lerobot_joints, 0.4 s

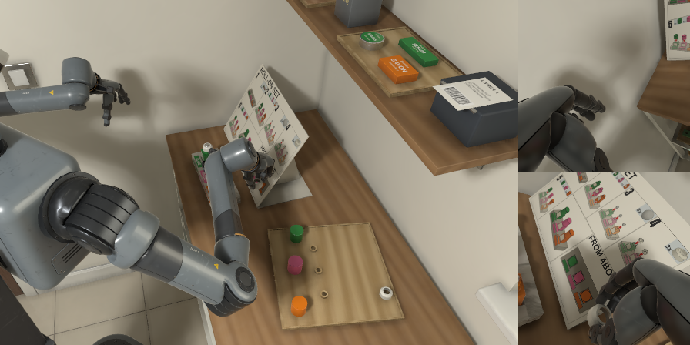R joints 15 45 -28 112 20 -72 47, 580 -248 138, 1 -1 -100, 100 -8 1, 24, tips 16 27 123, 25 67 124, 6 68 124, -14 43 56. L joints 26 65 -36 129 33 -85 72, 544 236 237, 0 0 -100, -97 -26 0, 96, tips 17 13 122, 29 -106 123, 6 -107 125, -18 -107 121. Torso joints 761. Camera -224 -674 1059, 64 33 -70, 48 -88 2
{"right_j1.pos": 14.6, "right_j2.pos": 44.7, "right_j3.pos": -28.3, "right_j4.pos": 111.8, "right_j5.pos": 20.1, "right_j6.pos": -72.0, "right_j7.pos": 46.6, "right_grip.pos": 25, "right_thumb_x.pos": 16.2, "right_thumb_y.pos": 26.7, "right_thumb_z.pos": 123.1, "right_index_x.pos": 25.4, "right_index_y.pos": 67.4, "right_index_z.pos": 124.4, "right_middle_x.pos": 5.6, "right_middle_y.pos": 67.6, "right_middle_z.pos": 124.2, "right_ring_x.pos": -13.5, "right_ring_y.pos": 42.5, "right_ring_z.pos": 56.3, "left_j1.pos": 26.5, "left_j2.pos": 64.9, "left_j3.pos": -35.8, "left_j4.pos": 128.6, "left_j5.pos": 33.2, "left_j6.pos": -85.0, "left_j7.pos": 72.3, "left_grip.pos": 100, "left_thumb_x.pos": 16.9, "left_thumb_y.pos": 12.6, "left_thumb_z.pos": 122.0, "left_index_x.pos": 29.1, "left_index_y.pos": -106.0, "left_index_z.pos": 123.5, "left_middle_x.pos": 5.6, "left_middle_y.pos": -106.9, "left_middle_z.pos": 124.6, "left_ring_x.pos": -18.0, "left_ring_y.pos": -107.0, "left_ring_z.pos": 121.0, "t1.pos": 761.2}

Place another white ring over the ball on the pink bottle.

{"right_j1.pos": 23.9, "right_j2.pos": 35.5, "right_j3.pos": -36.7, "right_j4.pos": 107.0, "right_j5.pos": 16.3, "right_j6.pos": -75.5, "right_j7.pos": 48.1, "right_grip.pos": 10, "right_thumb_x.pos": 17.1, "right_thumb_y.pos": 38.8, "right_thumb_z.pos": 120.1, "right_index_x.pos": 25.4, "right_index_y.pos": 60.4, "right_index_z.pos": 122.5, "right_middle_x.pos": 5.6, "right_middle_y.pos": 61.7, "right_middle_z.pos": 122.3, "right_ring_x.pos": -13.5, "right_ring_y.pos": 43.0, "right_ring_z.pos": 56.4, "left_j1.pos": 26.4, "left_j2.pos": 64.9, "left_j3.pos": -35.8, "left_j4.pos": 128.5, "left_j5.pos": 33.2, "left_j6.pos": -84.9, "left_j7.pos": 72.3, "left_grip.pos": 100, "left_thumb_x.pos": 16.9, "left_thumb_y.pos": 12.6, "left_thumb_z.pos": 122.0, "left_index_x.pos": 29.1, "left_index_y.pos": -106.0, "left_index_z.pos": 123.5, "left_middle_x.pos": 5.6, "left_middle_y.pos": -106.9, "left_middle_z.pos": 124.6, "left_ring_x.pos": -18.0, "left_ring_y.pos": -107.0, "left_ring_z.pos": 121.0, "t1.pos": 761.2}
